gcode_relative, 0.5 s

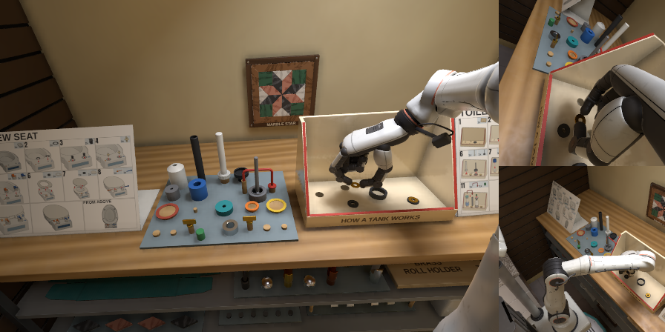R 526 -62 98, 1 1 -100, 38 92 1, 6, tips 25 47 154, 25 86 156, 9 63 92, -14 60 82, -31 59 74. Base. Camera -14 215 531, 84 1 -54, -2 -100 -5

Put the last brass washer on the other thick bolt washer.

G91 G1 X-1.1 Y-2.6 Z-33.9 A0.3 B0.2 C3.6 S0.0
